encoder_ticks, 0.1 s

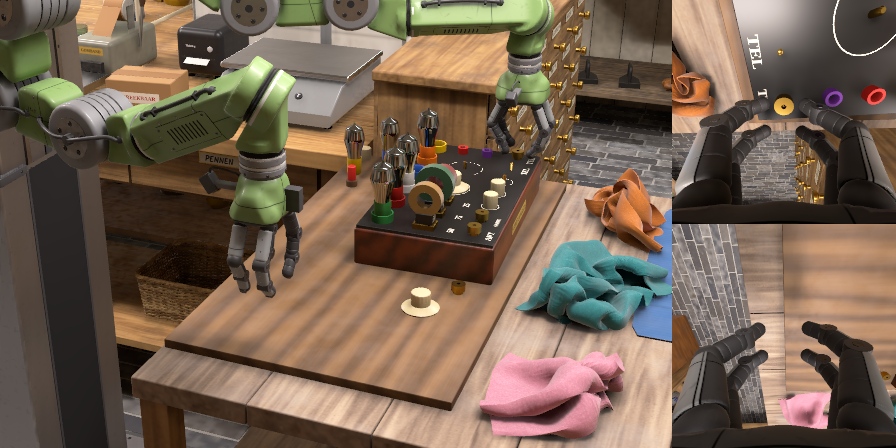R joints 11 -23 93 46 113 156 12, 472 -269 151, 0 0 -100, 0 100 0, 40, tips 18 -28 146, 18 28 146, -18 28 146, -18 -28 146. L joints 21 53 27 12 31 -109 10, 655 439 107, 1 7 -100, -100 6 0, 31, tips 18 23 147, 18 -24 147, -18 -23 147, -18 23 147. Torso joints 745. Base. Camera 1027 -1399 821, -34 84 -43, 93 37 0
2168,1790,3105,2568,3334,3823,2190,40,18,-28,146,18,28,146,-18,28,146,-18,-28,146,2291,2653,2355,2179,2403,809,2161,31,18,23,147,18,-24,147,-18,-23,147,-18,23,147,745,0,0,2048

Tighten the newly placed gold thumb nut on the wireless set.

2168,1790,3104,2567,3334,3823,2190,40,18,-28,146,18,28,147,-18,28,147,-18,-28,147,2291,2676,2363,2117,2391,824,2422,31,18,24,146,18,-24,147,-18,-23,147,-18,23,147,745,0,0,2048
